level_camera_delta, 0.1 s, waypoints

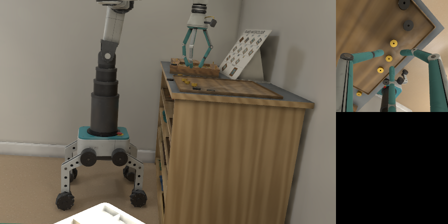R 114 125 1379, 0 100 1, -97 0 -22, 47, tips 0 -30 200, 25 15 200, -26 15 200. Base. Camera 1016, 2 23 97, 100 -8 0

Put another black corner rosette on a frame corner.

R514517416499502499501t500500500i500500500m500500500 B500501500
